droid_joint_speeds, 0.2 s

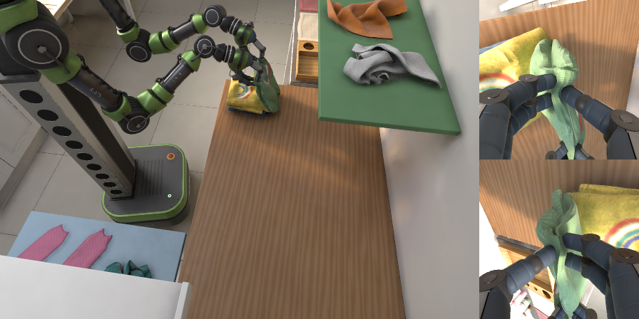R joints -31 11 107 -46 -59 -132, 630 -14 987, 55 -1 -83, -81 22 -54, 3, tips 0 -10 142, 12 11 145, -12 10 145. L joints -6 9 110 30 -51 150, 657 96 987, 50 -24 -83, 71 -44 55, 4, tips 0 10 143, 12 -10 145, -12 -11 145. Torso joints 626. Base. Camera 488 -829 1766, 5 51 -86, 100 -10 0

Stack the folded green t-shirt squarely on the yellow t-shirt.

[-0.03, -0.04, 0.02, -0.05, 0.01, 0.04, 1.00, 0.000, 0.000, 0.000, 0.000, 0.000, 0.000, 0.000, 0.000, 0.000, 0.00, -0.05, 0.03, 0.03, 0.04, -0.04, 1.00, 0.000, 0.000, 0.000, 0.000, 0.000, 0.000, 0.000, 0.000, 0.000, 0.000, 0.000, 0.000, 0.00]
